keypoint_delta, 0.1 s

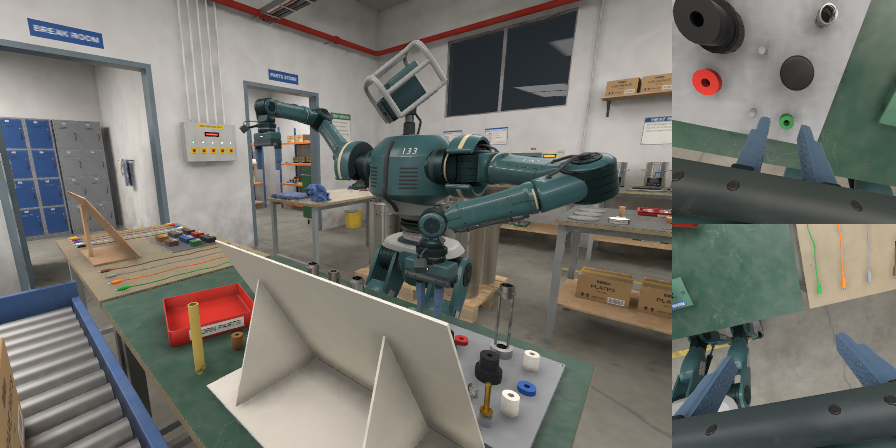R -251 32 1217, 0 100 0, -72 0 70, 110. L 215 356 709, 0 100 0, -72 0 70, 32. Base. Camera 395, 0 20 98, 100 2 0

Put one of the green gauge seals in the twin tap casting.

R500500500 L499508502499500501499500501 B500500500
